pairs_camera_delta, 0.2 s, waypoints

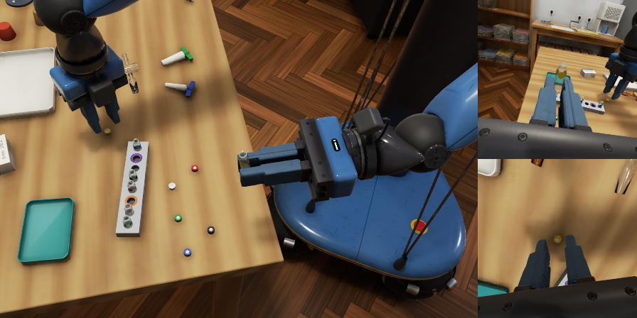R -226 -67 741, -5 56 83, 77 -50 39, 24. L 12 13 555, -99 15 -5, -15 -82 56, 11. Camera 622, 5 -57 -82

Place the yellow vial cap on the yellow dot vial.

R: position x=+1 y=+3 z=+3 rotation rx=+0.0 ry=-0.2 rz=+0.1 | L: position x=+0 y=+0 z=+0 grip=-10
